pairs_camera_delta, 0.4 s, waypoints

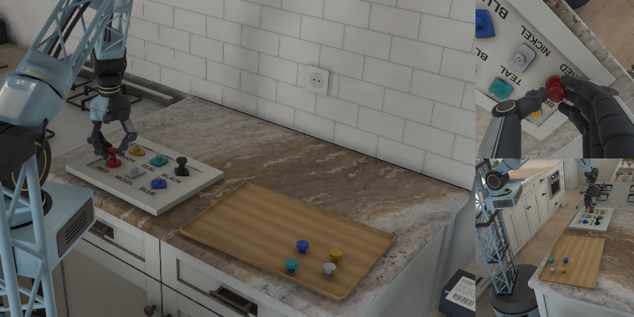R -368 -29 2006, -2 88 47, -100 -3 0, 27, tips 0 -23 175, 30 19 176, 0 27 178, -30 18 176. Camera 1913, 2 -88 -47

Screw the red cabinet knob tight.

position x=+0 y=+1 z=-2 rotation rx=-0.7 ry=+42.8 rz=+22.4 grip=-15 thumb thumb_x=+0 thumb_y=+7 thumb_z=-2 index index_x=+0 index_y=+0 index_z=+0 middle middle_x=+0 middle_y=-11 middle_z=-3 ring ring_x=+0 ring_y=-1 ring_z=+0
